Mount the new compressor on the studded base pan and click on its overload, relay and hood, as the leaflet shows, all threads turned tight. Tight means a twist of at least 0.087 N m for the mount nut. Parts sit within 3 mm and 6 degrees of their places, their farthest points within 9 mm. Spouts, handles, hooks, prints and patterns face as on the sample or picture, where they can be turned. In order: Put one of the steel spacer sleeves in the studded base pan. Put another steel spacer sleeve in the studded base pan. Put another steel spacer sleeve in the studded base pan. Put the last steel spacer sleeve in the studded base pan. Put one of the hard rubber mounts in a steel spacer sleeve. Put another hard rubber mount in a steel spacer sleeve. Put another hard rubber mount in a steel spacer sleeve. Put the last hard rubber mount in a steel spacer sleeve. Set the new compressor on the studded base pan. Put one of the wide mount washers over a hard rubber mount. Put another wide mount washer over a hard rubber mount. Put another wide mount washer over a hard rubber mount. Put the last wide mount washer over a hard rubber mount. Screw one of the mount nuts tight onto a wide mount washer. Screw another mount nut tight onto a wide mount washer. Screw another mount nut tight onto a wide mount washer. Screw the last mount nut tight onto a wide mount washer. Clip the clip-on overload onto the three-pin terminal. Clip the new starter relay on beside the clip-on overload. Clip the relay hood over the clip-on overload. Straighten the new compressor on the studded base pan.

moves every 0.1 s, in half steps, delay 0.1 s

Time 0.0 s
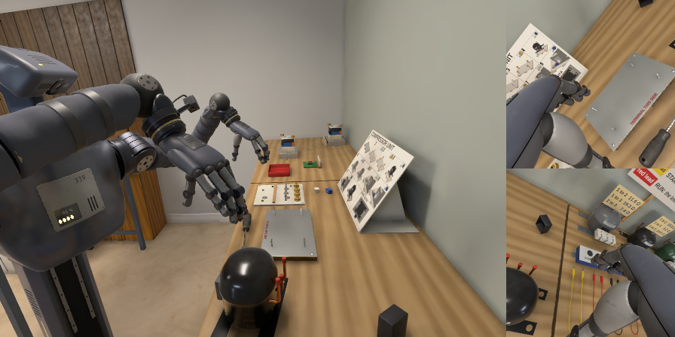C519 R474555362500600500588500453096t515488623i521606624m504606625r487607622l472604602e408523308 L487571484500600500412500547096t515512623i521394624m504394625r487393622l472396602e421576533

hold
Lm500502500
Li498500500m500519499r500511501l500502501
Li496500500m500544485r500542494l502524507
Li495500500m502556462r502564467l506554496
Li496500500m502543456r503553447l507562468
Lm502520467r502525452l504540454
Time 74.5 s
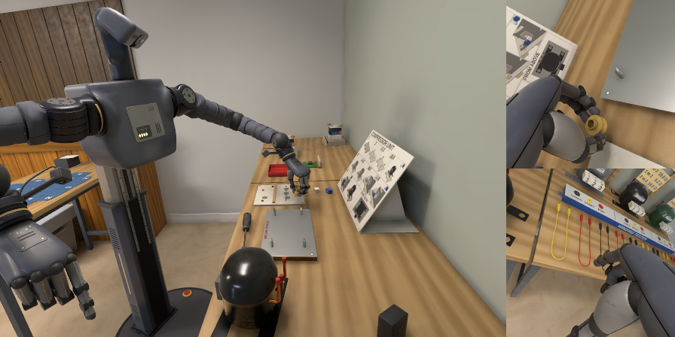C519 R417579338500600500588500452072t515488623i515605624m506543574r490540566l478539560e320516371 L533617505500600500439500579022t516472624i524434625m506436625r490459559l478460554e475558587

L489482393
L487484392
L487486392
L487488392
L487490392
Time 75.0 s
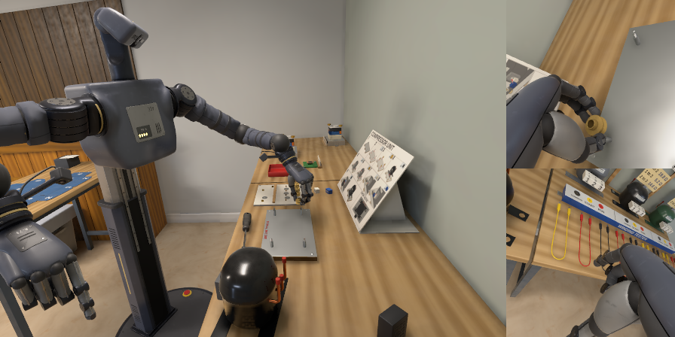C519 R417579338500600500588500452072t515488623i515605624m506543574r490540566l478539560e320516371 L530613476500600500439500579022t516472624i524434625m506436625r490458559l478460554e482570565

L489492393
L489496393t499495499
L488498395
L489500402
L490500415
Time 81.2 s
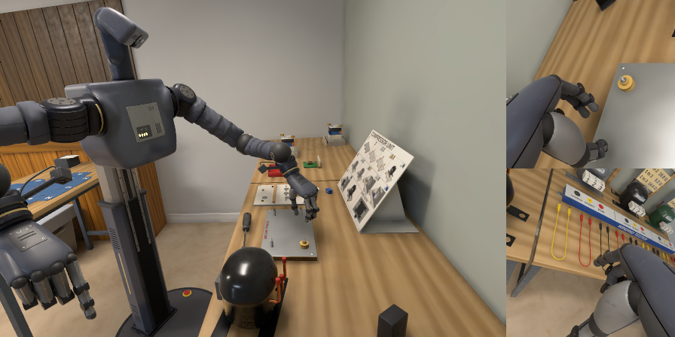C519 R417579338500600500588500452072t515488623i515605624m506543574r490540566l478539560e320516371 L529615463501600500439500579039t515480624i524427625m506427626r490459564l479462558e483573555

L512500605r500501502
L511502607
L511502607e483456592
L511504607
L512508605
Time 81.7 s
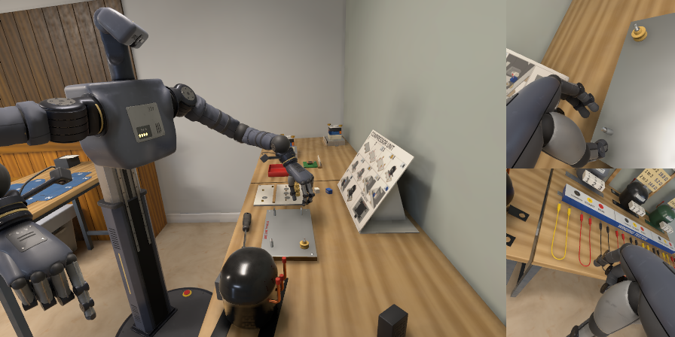C519 R417579338500600500588500452072t515488623i515605624m506543574r490540566l478539560e320516371 L532615491501600500439500579039t515480624i524427625m506427626r490460566l479461559e478563580

L512508605
L512510605
L512512605
L510516604
L512516601
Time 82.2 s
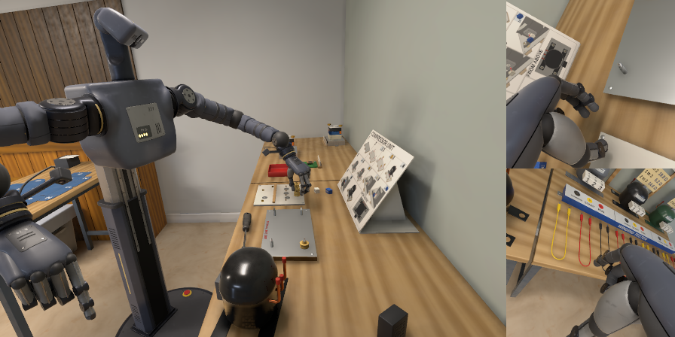C519 R417579338500600500588500452072t515488623i515605624m506543574r490540566l478539560e320516371 L535618519500600500439500579039t515480624i524427625m506427626r490460566l479461559e471549597

L511514587
L508512571
L505508549
L504504533
L501502516
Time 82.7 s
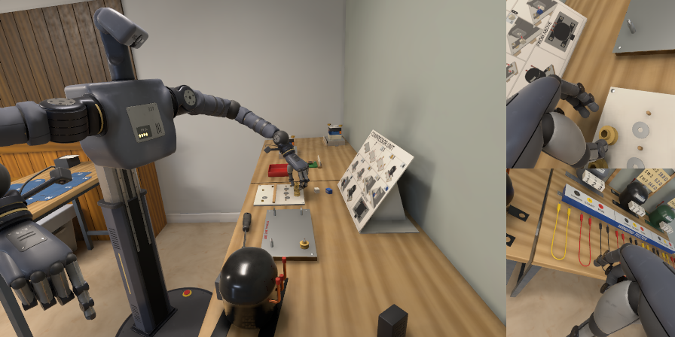C519 R417579338500600500588500452072t515488623i515605624m506543574r490540566l478539560e320516371 L537621536500600500439500579039t515480624i524427625m506427626r490460566l479461559e468540602

L500502504
hold
hold
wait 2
L498510499
L498520499
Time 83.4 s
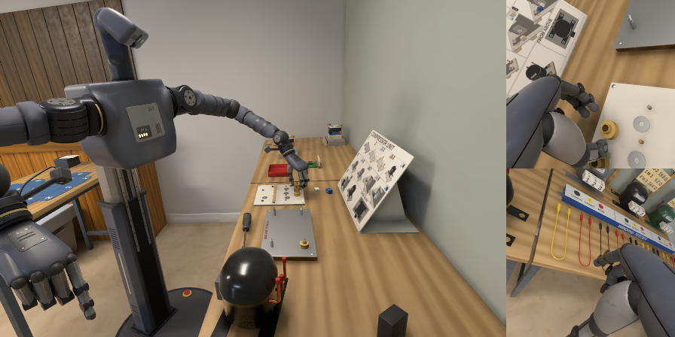C519 R417579338500600500588500452072t515488623i515605624m506543574r490540566l478539560e320516371 L537622536500600500439500579039t515480624i524427625m506427626r490460566l479461559e468540602

L498530499
L498534499
L498532499
L499524502
L499514502
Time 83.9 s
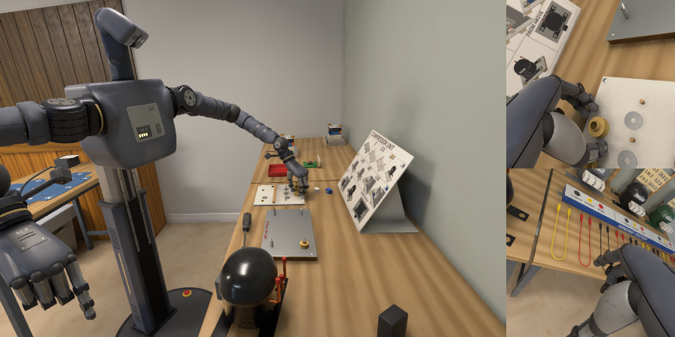C519 R417579338500600500588500452072t515488623i515605624m506543574r490540566l478539560e320516371 L536630536500600500439500579039t515480624i524427625m506427626r490460566l479461559e468546600

hold
L500500500
hold
Lt500496500i500504500m500505500
Lt500490500i500505500
Lt500495500i500505500m500505500
Lt500496500i500505500m500506500
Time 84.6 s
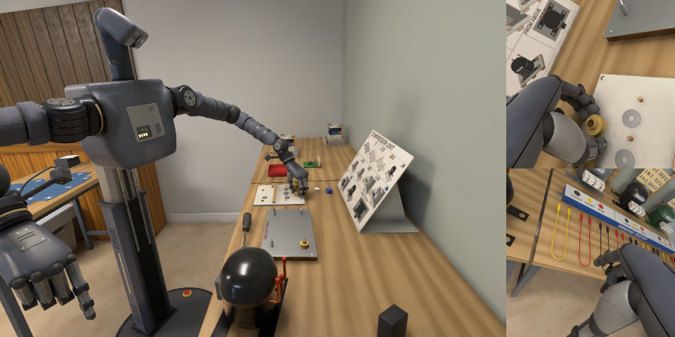C519 R417579338500600500588500452072t515488623i515605624m506543574r490540566l478539560e320516371 L536630536500600500439500579027t515473624i524431625m506431626r490460566l479461559e468546600

Li500503500m500502500
Lt500496499i499502499m500502499r500500499l500499500
Lt500494499i499502499m500502499r500500497l500499498
hold
Li500503500r500500497l500500497
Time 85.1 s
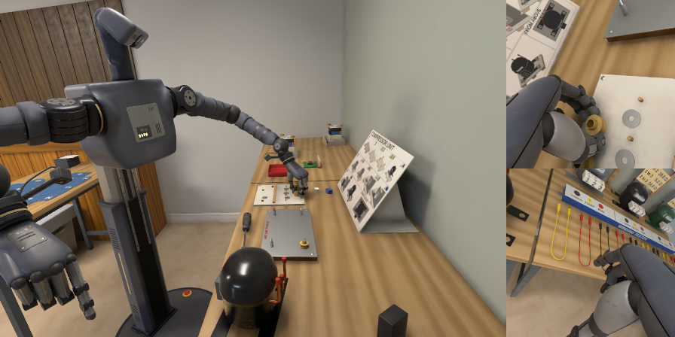C519 R417579338500600500588500452072t515488623i515605624m506543574r490540566l478539560e320516371 L536630536500600500439500579023t515471624i523434625m506434625r490460564l479461558e468546600

Lr500500497
Lm500503499r500500497l500500498
Lt500495499l500499498
L500498500m500503499r500499498
L500492500
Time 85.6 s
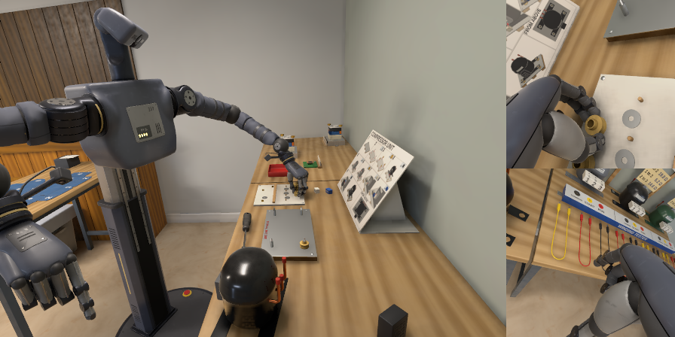C519 R417579338500600500588500452072t515488623i515605624m506543574r490540566l478539560e320516371 L536630536500600500439500579022t515471624i524434625m506435625r490460560l478460554e468546600

L500482500
L500470500r499499499l500500499
L500462500
L500466500
L500476500
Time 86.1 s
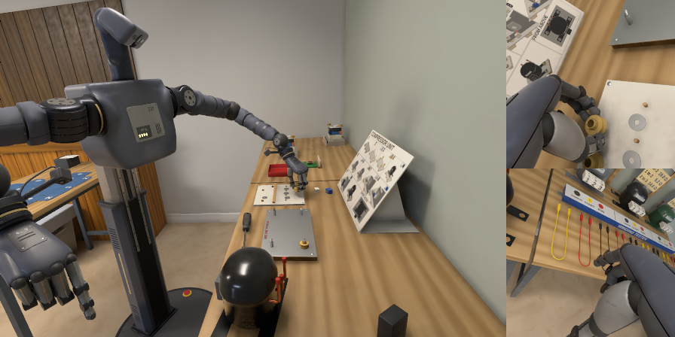C519 R417579338500600500588500452072t515488623i515605624m506543574r490540566l478539560e320516371 L536623536500600500439500579022t515471624i524434625m506435625r490459559l478460553e468541602

L500488500
hold
hold
L496498489
L492494476
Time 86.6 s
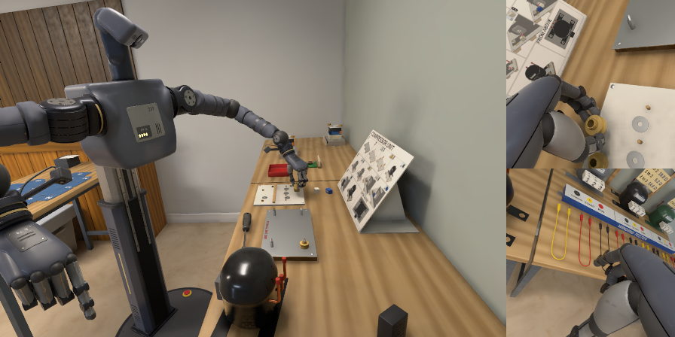C519 R417579338500600500588500452072t515488623i515605624m506543574r490540566l478539560e320516371 L536621535500600500439500579022t515471624i524434625m506435625r490459559l478460553e468540602

L483488456
L477484438
L468480418
L463480405
L462478398
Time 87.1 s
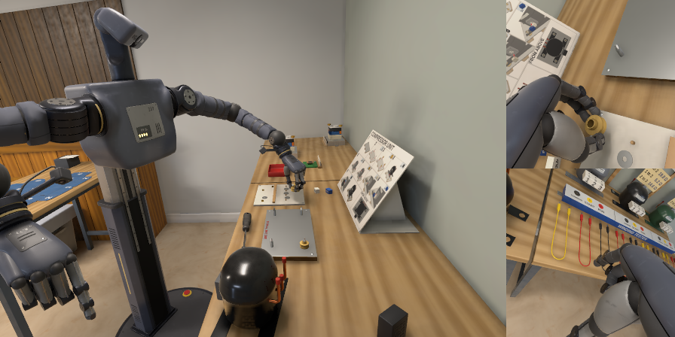C519 R417579338500600500588500452072t515488623i515605624m506543574r490540566l478539560e320516371 L529617518500600500439500579022t515471624i524434625m506435625r490459559l478460553e470546598

L461480395
L461482395
L461486395
L461488395
L460488394
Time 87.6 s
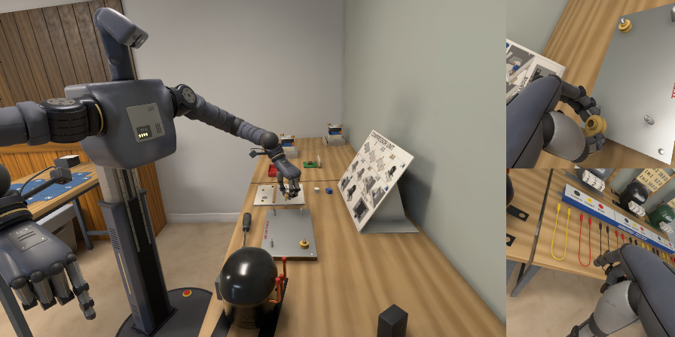C519 R417579338500600500588500452072t515488623i515605624m506543574r490540566l478539560e320516371 L519613490500600500439500579022t515471624i524434625m506435625r490459559l478460553e474564583

L460490394
L459494396
L461496397
L461496395e513534404
L461500395
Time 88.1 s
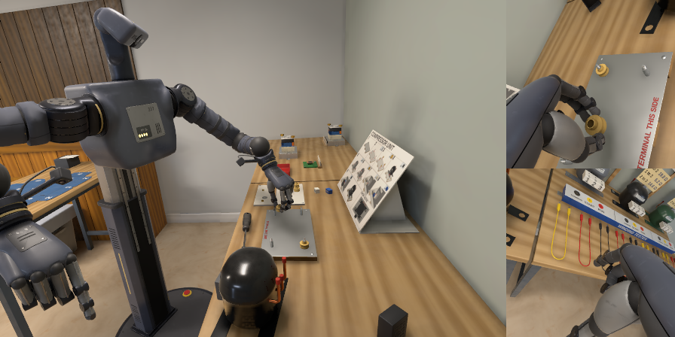C519 R417579338500600500588500452072t515488623i515605624m506543574r490540566l478539560e320516371 L509611462500600500439500579022t515471624i524434625m506435625r490459559l478460553e478576559

L462502400
L465502410
L471502426
L480502448
L486502469
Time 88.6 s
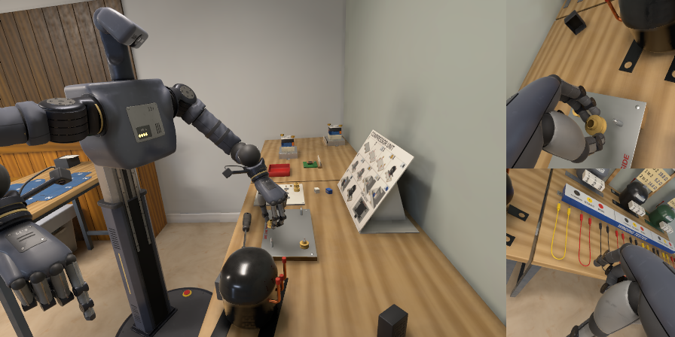C519 R417579338500600500588500452072t515488623i515605624m506543574r490540566l478539560e320516371 L501612440500600501439500579022t515471624i524434625m506435625r490459559l478460553e478581538

L493500486
hold
hold
hold
L502510501
L502520501
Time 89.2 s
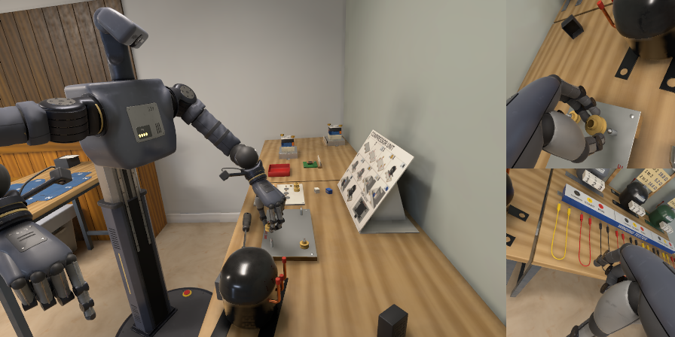C519 R417579338500600500588500452072t515488623i515605624m506543574r490540566l478539560e320516371 L500612438500600500439500579022t515471624i524434625m506435625r490459559l478460553e477582536

L502528501
L502532501
L502530501
L502524501
L500518500
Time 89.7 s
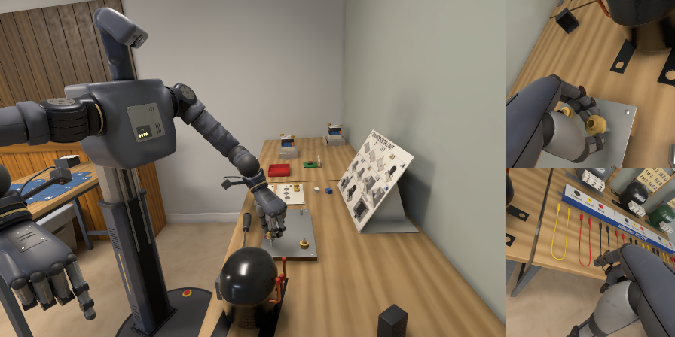C519 R417579338500600500588500452072t515488623i515605624m506543574r490540566l478539560e320516371 L501620438500600500439500579022t515471624i524434625m506435625r490459559l478460553e475583537

L500516500
L500510500t501495499i500503499
L502504501
L499500502
hold
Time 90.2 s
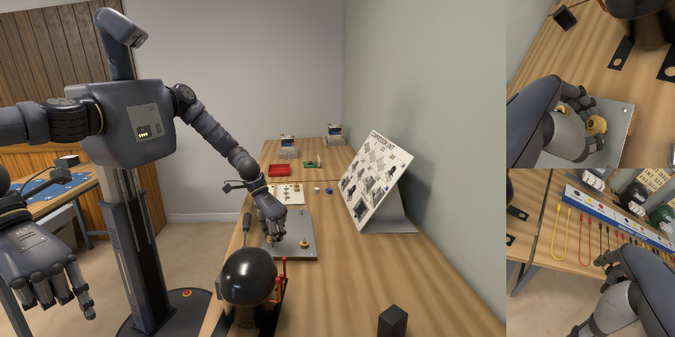C519 R417579338500600500588500452072t515488623i515605624m506543574r490540566l478539560e320516371 L501622438500600500439500579022t515471624i524435625m506435625r490459559l478460553e475584537

L497502501
L498502499
hold
L502502501
hold
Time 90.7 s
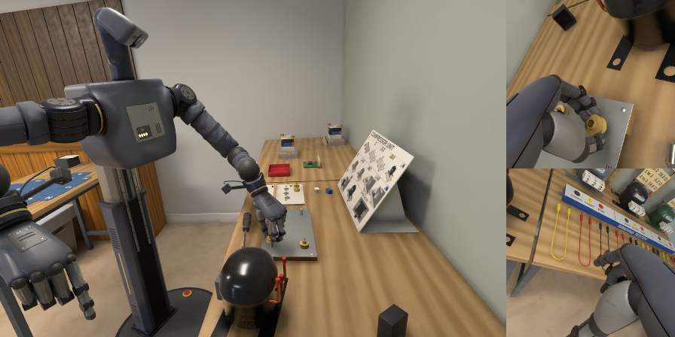C519 R417579338500600500588500452072t515488623i515605624m506543574r490540566l478539560e320516371 L501622438500600500439500579022t515471624i524435625m506435625r490459559l478460553e474584537

hold
L500500500
hold
Lt501492498i499504499m500504499
Lt502481494i498509497m500509497
Lt504470488i497515495m499514494
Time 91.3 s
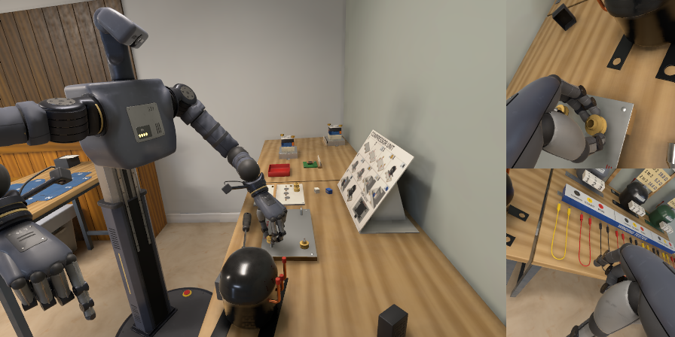C519 R417579338500600500588500452072t515488623i515605624m506543574r490540566l478539560e320516371 L501622438500600500439500579021t515471624i524435625m506435625r490459559l478460553e475584537

Lt504467486i497517494m499516493r500499498l501499499
hold
Lr500499498l500499498
Lr500499498
L500504500
L500510500
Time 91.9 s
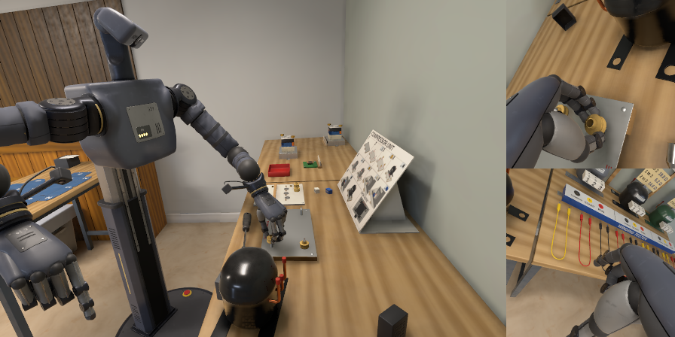C519 R417579338500600500588500452072t515488623i515605624m506543574r490540566l478539560e320516371 L501622438500600500439500579019t516469624i523435625m505436625r490457557l478458551e474584537

L500518500
L500520500
L499524502
L499526502
L499524502
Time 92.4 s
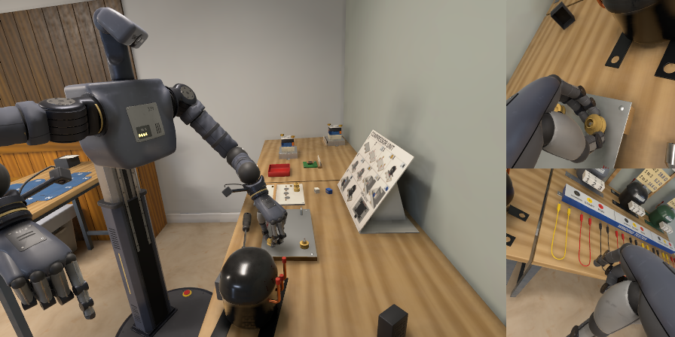C519 R417579338500600500588500452072t515488623i515605624m506543574r490540566l478539560e320516371 L501626438501600500439501579019t516469624i523435625m505436625r490457556l478458551e473585537

L499522502
hold
Lt502468486
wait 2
L502508501t501483495i499509498m500508497
L502504501t501500500i500501500m500501500
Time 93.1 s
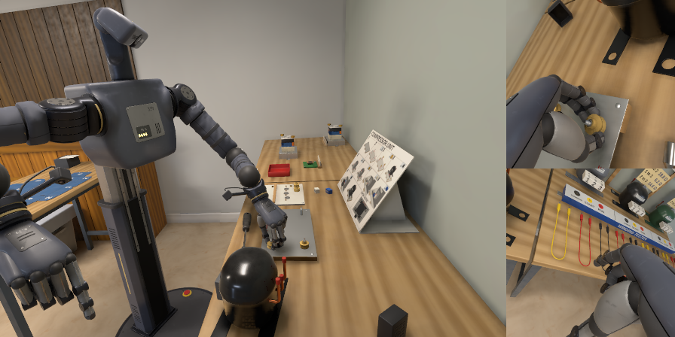C519 R417579338500600500588500452072t515488623i515605624m506543574r490540566l478539560e320516371 L501628438501600500439501579019t515470624i523435625m505436625r490457556l478458551e473585537

L504500502t500501500i500498500m500499500
L504496502t500502500i500497500m500497500
L504486502t500503500i500496500m500496500
L503472504t500508500i500493500m500493500r500501502l500500501e514488502
L502454510t499508500r500500504l500501504
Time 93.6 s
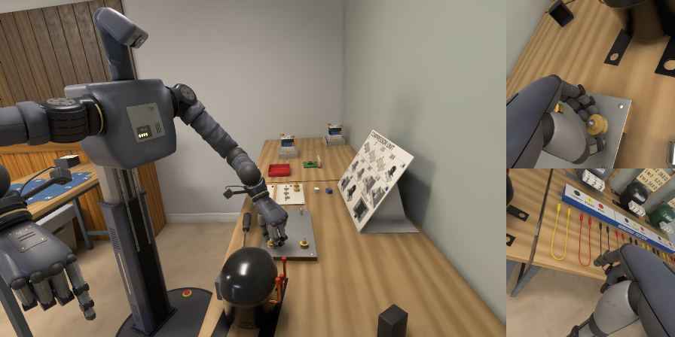C519 R417579338500600500588500452072t515488623i515605624m506543574r490540566l478539560e320516371 L501625438500600500439500579029t516475624i524430625m505431625r490457556l478458551e474584537

L508444521t499505500i500497500m501496500r500501503l500501503
L519458553m501498500r500502506l501502505
L530476585r500502505l501500503
L535488603
L536490606r500500502l500500502
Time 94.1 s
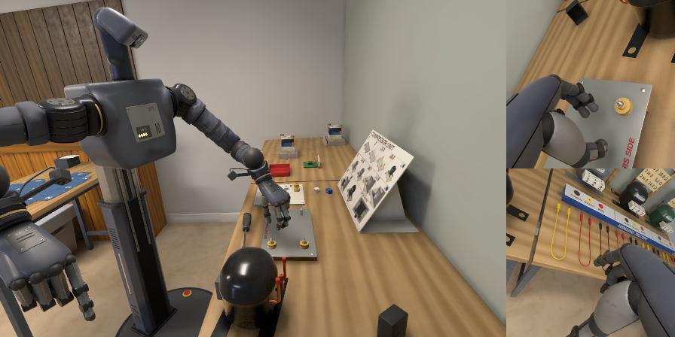C519 R417579338500600500588500452072t515488623i515605624m506543574r490540566l478539560e320516371 L507615455500600500439500579038t515480624i523427625m506427625r490460564l478460557e477579552

L535494603r500500502
L534496600
L535498603l501500501
L537498604
L537500604l501500501e490436586
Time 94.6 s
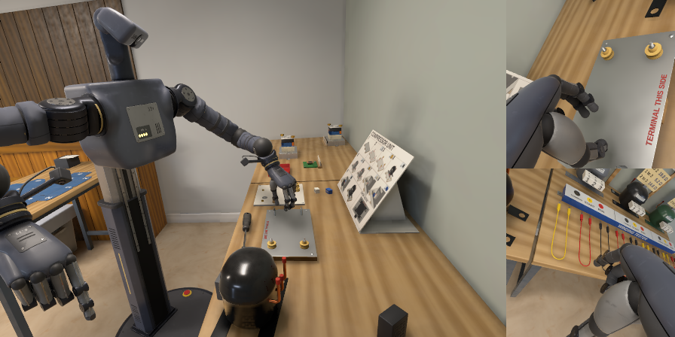C519 R417579338500600500588500452072t515488623i515605624m506543574r490540566l478539560e320516371 L516614482500600500439500579038t515480624i523427625m506427625r490460566l479460559e475568578

L535504603l500501501
L535506603
L535506603
L535506603
L537508604
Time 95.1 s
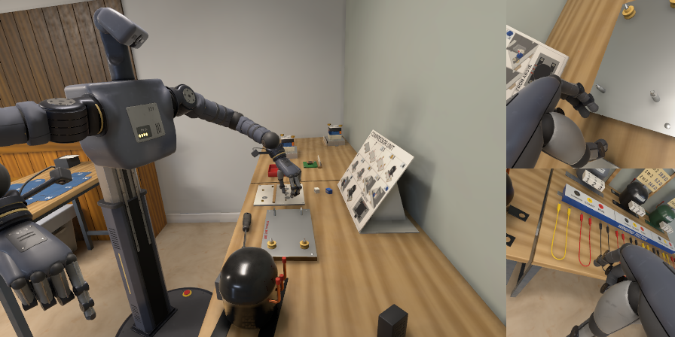C519 R417579338500600500588500452072t515488623i515605624m506543574r490540566l478539560e320516371 L525615510500600500439500579038t515480624i523427625m506427625r490460566l478461560e471550596

L535512603
L535514603
L534516600
L533516598
L530514585
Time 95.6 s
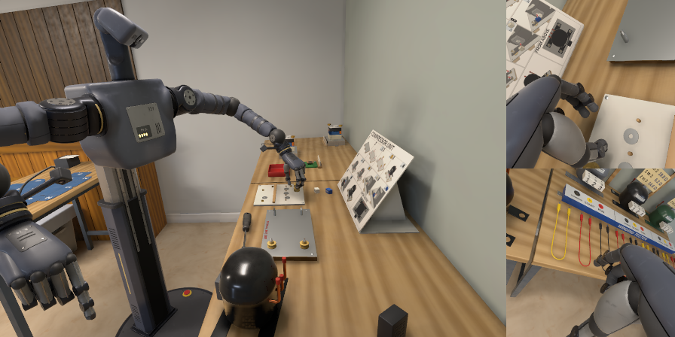C519 R417579338500600500588500452072t515488623i515605624m506543574r490540566l478539560e320516371 L534619537500600500439500579038t515480624i523427625m506427625r490460566l478461560e468535604

L525512569
L517510548
L510506531
L504502515
hold
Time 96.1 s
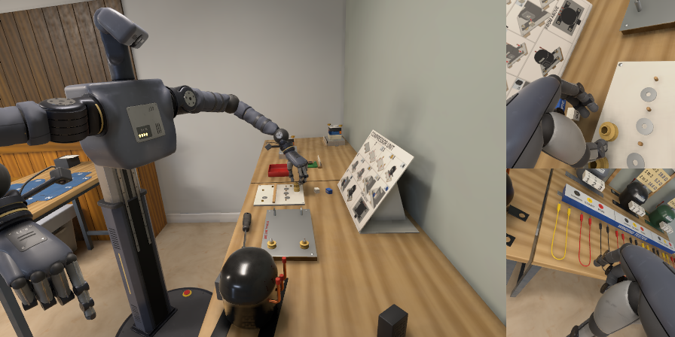C519 R417579338500600500588500452072t515488623i515605624m506543574r490540566l478539560e320516371 L538621549500600500439500579038t515480624i523427625m506427625r490460566l478461560e467533604

hold
hold
L498510499
L498522499
L498532499
L500534500
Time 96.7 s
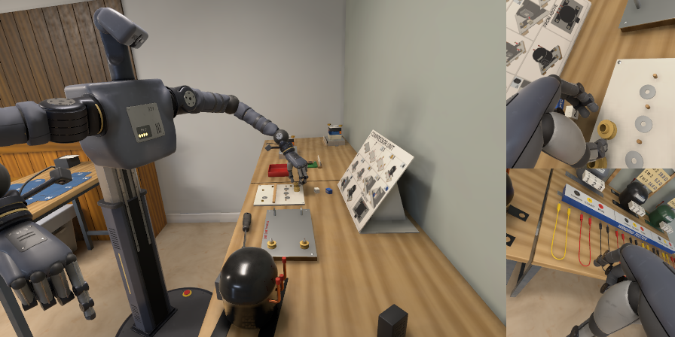C519 R417579338500600500588500452072t515488623i515605624m506543574r490540566l478539560e320516371 L538624549500600500439500579038t515480624i523427625m506427625r490460566l478461560e467536604

L500532500
L498524499
L498512499
L500504500
hold
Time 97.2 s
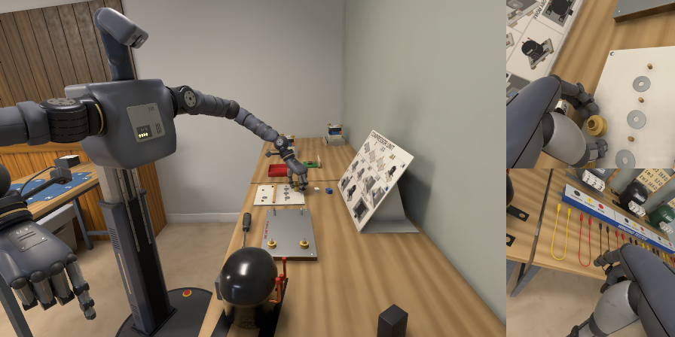C519 R417579338500600500588500452072t515488623i515605624m506543574r490540566l478539560e320516371 L538630548500600500439500579038t515480624i523427625m506427625r490460566l478461560e467541603

hold
Lt500496500i500503500m500504500
Li500509500m500505500
Lt500496500i500504500
Lt500496500i500504500m500505500
Li500503500m500505500
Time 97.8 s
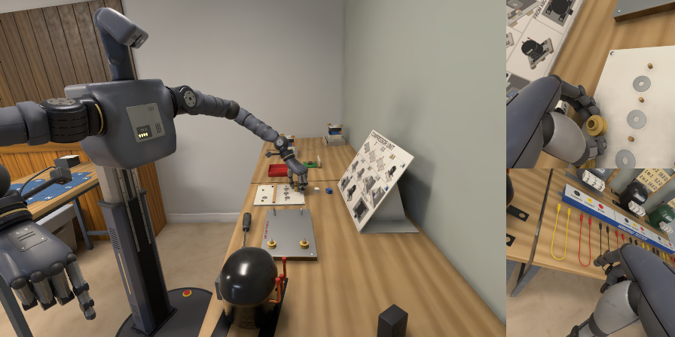C519 R417579338500600500588500452072t515488623i515605624m506543574r490540566l478539560e320516371 L538630548500600500439500579028t515475624i524433625m506432625r490460566l478461560e467541603

Lt500496500
Lt500496500
Lt500498500i500501500
Lt500496499i500502499m500502499r500500497l501500498
hold
Lt500494499i499504499m500504499r500500497l501500497
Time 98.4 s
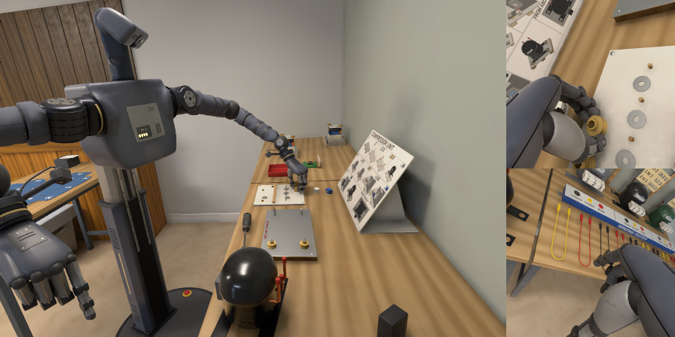C519 R417579338500600500588500452072t515488623i515605624m506543574r490540566l478539560e320516371 L538630548500600500439500579023t515473624i524435625m506436625r490460564l479461558e467541603

Lr500500497l501500497
Lt501494499
L500492500r500499497l500499498
L500482500m500502499
L500468500
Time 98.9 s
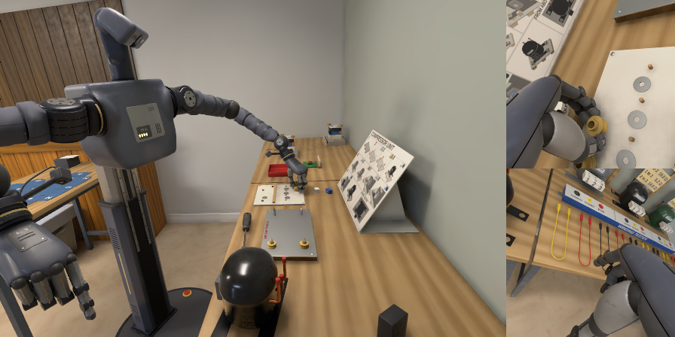C519 R417579338500600500588500452072t515488623i515605624m506543574r490540566l478539560e320516371 L538628548500600500439500579021t515472624i523436625m506437625r490459560l479460555e467539603

L498462499r500499499l500499499
L500466500
L500476500
L500488500
hold
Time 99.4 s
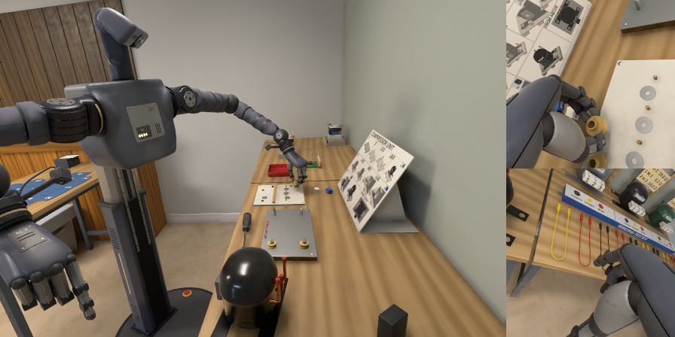C519 R417579338500600500588500452072t515488623i515605624m506543574r490540566l478539560e320516371 L538621548500600500439500579021t515472624i523436625m506437625r490458559l478459554e467533604

hold
L498496490
L498492477
L496488458
L495484440
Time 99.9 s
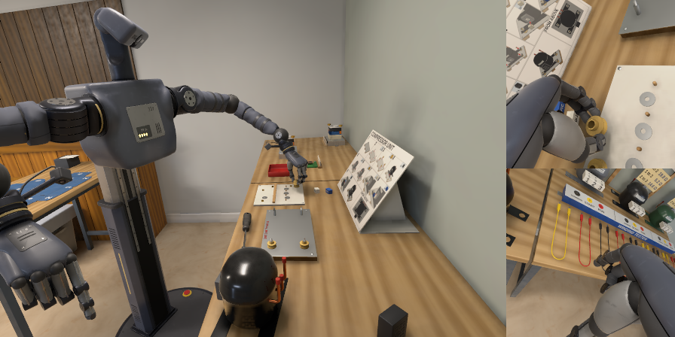C519 R417579338500600500588500452072t515488623i515605624m506543574r490540566l478539560e320516371 L538620544500600500439500579021t515472624i523436625m506437625r490458559l478459554e467534604

L493480421
L491478407
L491478398
L490478396
L491482394
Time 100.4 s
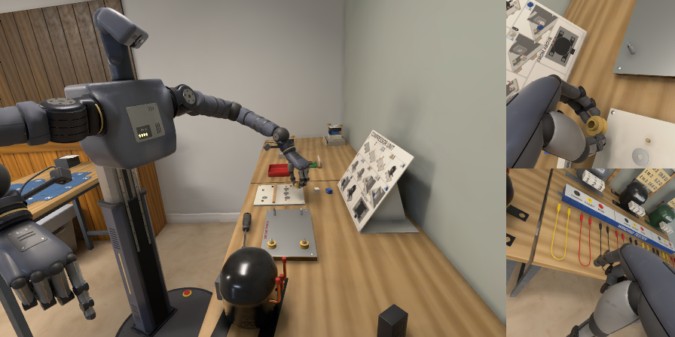C519 R417579338500600500588500452072t515488623i515605624m506543574r490540566l478539560e320516371 L536614519500600500439500579021t515472624i523436625m506437625r490458559l478459554e472546597

L491486394
L490490396
L490492400e529548434
L491496412e527538440
L494498429
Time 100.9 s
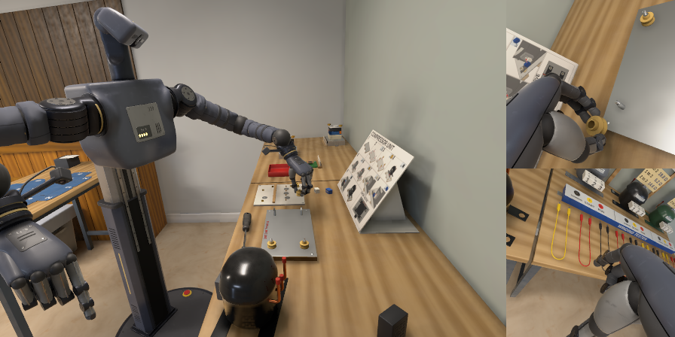C519 R417579338500600500588500452072t515488623i515605624m506543574r490540566l478539560e320516371 L533612493500600500439500579021t515472624i523436625m506437625r490458559l478459554e479560581

L495498451
L497498470t499494499i500503500
L498500486
hold
hold
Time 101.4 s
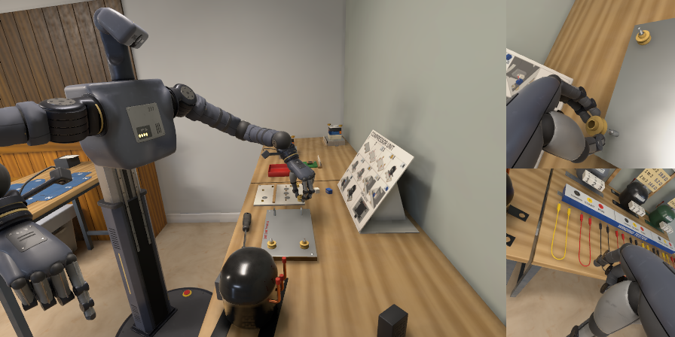C519 R417579338500600500588500452072t515488623i515605624m506543574r490540566l478539560e320516371 L533612485500600500439500579021t514472624i524436626m506436625r490458559l478459554e481563575

hold
L500510500
L502520501t501495499i500502499m500502500
L501528503
L501530503
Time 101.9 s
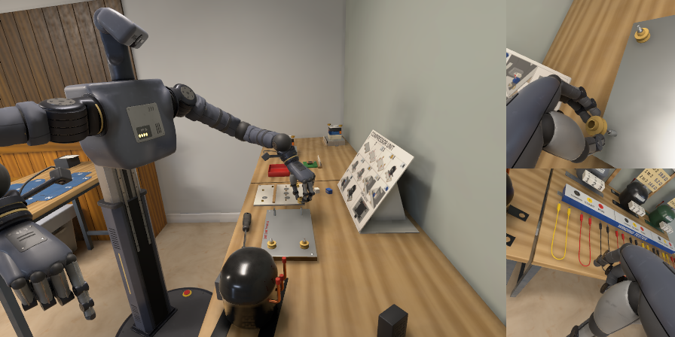C519 R417579338500600500588500452072t515488623i515605624m506543574r490540566l478539560e320516371 L533615485500600500439500579021t514472624i524435625m506436625r490458559l478459554e480564575

L500528500t501495499
L500524500
L498520499
L500516500m500503499
L502510501t501495499
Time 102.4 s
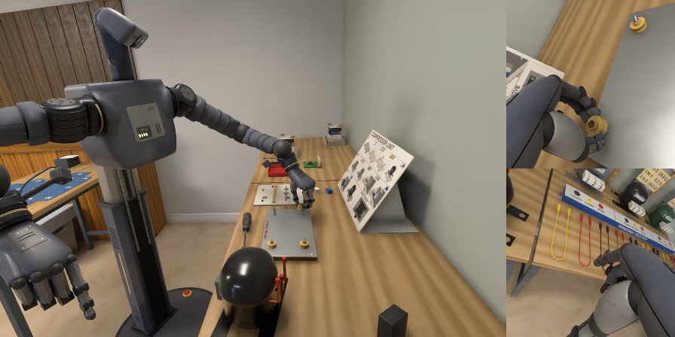C519 R417579338500600500588500452072t515488623i515605624m506543574r490540566l478539560e320516371 L533621485500600500439500579022t515472625i524435625m506436626r490458559l478459554e479567574

L502504501
hold
L499502502
L497502501
hold
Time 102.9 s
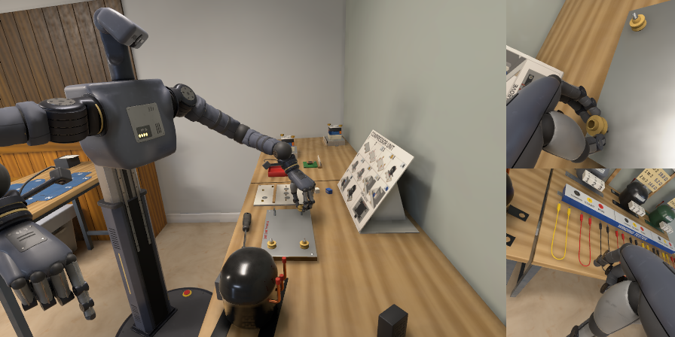C519 R417579338500600500588500452072t515488623i515605624m506543574r490540566l478539560e320516371 L533622485500600500439500579022t515472625i524435625m507436626r490458559l478459554e479567574

hold
L500502500t501496499m500502499
hold
Lr500500501l500500501
hold
